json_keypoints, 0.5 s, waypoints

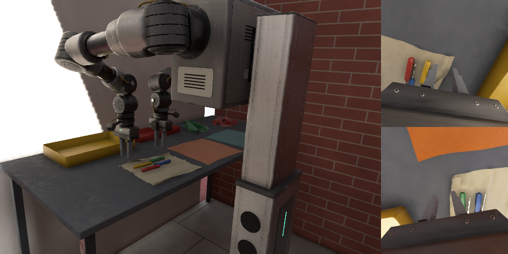R 466 -108 57, 0 1 -100, -100 0 0, 33. L 466 84 56, 0 0 -100, 100 -1 0, 32. Base. Camera -392 718 448, 62 -75 -25, -76 -64 4
{"right": {"points": [465.7, -109.3, 176.6, 492.4, -108.3, 56.7, 439.9, -108.5, 56.5]}, "left": {"points": [465.7, 83.6, 176.2, 492.2, 83.6, 56.3, 439.9, 83.9, 56.1]}, "base": [0.0, 0.0, 0.000]}

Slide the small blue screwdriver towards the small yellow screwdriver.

{"right": {"points": [457.6, -110.9, 174.5, 492.6, -110.1, 54.6, 423.1, -110.4, 54.4]}, "left": {"points": [463.2, 82.6, 176.1, 489.4, 82.6, 56.1, 437.2, 82.9, 56.1]}}
